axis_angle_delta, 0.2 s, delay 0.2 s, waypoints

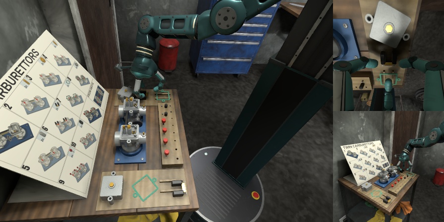R 290 -406 36, -8 7 -99, -93 -36 5, 53, tips 0 -35 141, 30 17 140, -30 17 140. Base. Camera 657 40 520, -52 -46 -72, -72 69 8

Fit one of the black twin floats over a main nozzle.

position: 0.0 0.0 -2.0; rotation: -0.74 -0.11 0.67 0.4; gripper: 5.3; thumb: 0.0 -0.1 0.0; index: 0.0 0.0 0.0; middle: 0.0 0.0 0.0
base: 0.0 0.0 0.0
